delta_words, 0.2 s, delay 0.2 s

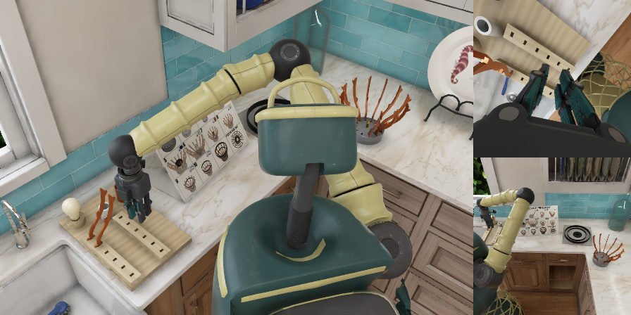R -269 954 833, 1 100 1, 90 -1 -43, 22. Base. Camera 1143, 1 66 75, 100 -1 0

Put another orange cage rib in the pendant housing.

R left 103 down 14 near 19 cw 12 tipleft 1 B500500500
